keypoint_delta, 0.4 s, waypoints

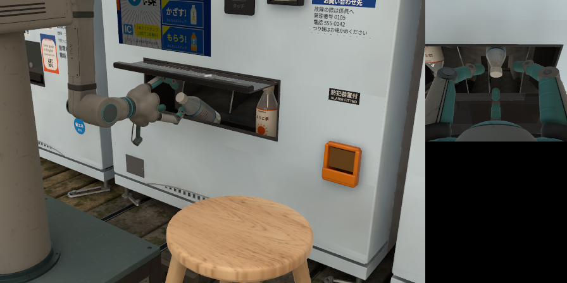R -122 414 1475, 60 13 79, -65 -49 58, 72, tips 0 -40 178, 45 25 179, -41 23 179. Camera 553, 0 35 94, 100 0 0

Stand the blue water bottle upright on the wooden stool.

R522491527500532485492524507t500489501i501500500m495504500
